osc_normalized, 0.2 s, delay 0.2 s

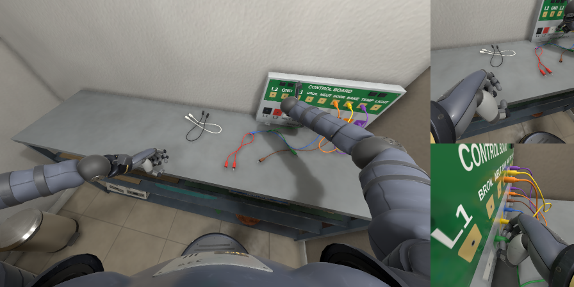R 691 -468 78, 57 -21 -79, -35 -94 0, 2, tips 15 34 106, 18 57 109, 7 45 62, -10 43 55, -22 42 50. L 411 182 90, -10 -57 -82, -98 18 0, 13, tips 17 -27 107, 17 -67 107, 7 -44 74, -10 -40 66, -22 -39 60. Base. Head -2 52. Camera 124 -3 596, 62 -2 -79, -3 -100 0

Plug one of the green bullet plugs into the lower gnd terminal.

[0.000, 0.000, 0.000, 0.000, 0.000, 0.000, 0.79, -0.003, -0.043, 0.016, -0.006, 0.044, 0.007, -0.006, 0.000, 0.019, 0.001, -0.008, 0.026, -0.003, -0.006, 0.020, 0.000, 0.000, 0.000, 0.000, 0.000, 0.000, 0.72, 0.000, 0.000, 0.000, 0.000, 0.000, 0.000, 0.000, 0.000, 0.000, 0.000, 0.000, 0.000, 0.000, 0.000, 0.000, 0.000, 0.000, 0.000, 0.000, 0.000]
